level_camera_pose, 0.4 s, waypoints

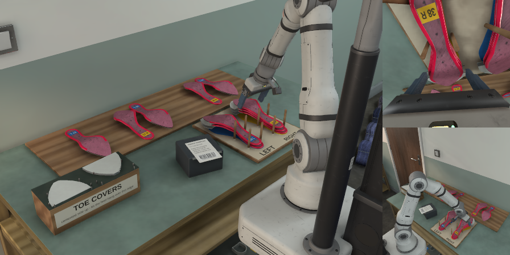R 230 758 1454, -21 93 30, -83 -1 -56, 93. Base. Camera 833, 0 51 86, 100 -1 0
R558690614479593530417499444093 B500500500

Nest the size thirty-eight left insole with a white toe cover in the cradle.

R546684613480594528418499442096
